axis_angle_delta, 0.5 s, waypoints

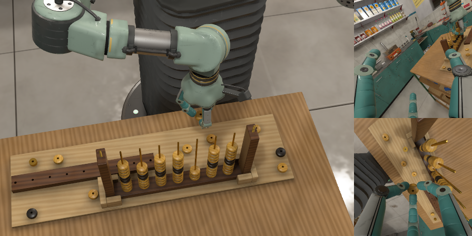R 454 -145 1009, 0 0 -100, 40 -92 0, 21, tips 0 -18 146, 16 9 146, -16 10 146. L 463 328 1140, 67 -74 -7, -74 -67 -4, 142, tips 0 82 147, 71 -41 147, -71 -41 147. Camera 1042 -401 2013, -50 17 -85, 31 95 0

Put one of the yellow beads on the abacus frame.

right position: 7.2 -3.4 6.5; rotation: -0.17 -0.41 -0.89 0.8; gripper: 0.6; thumb: 0.0 0.4 -0.2; index: -0.6 -0.3 -0.3; middle: 0.7 -0.3 -0.3
left rotation: -0.11 0.07 0.99 0.1
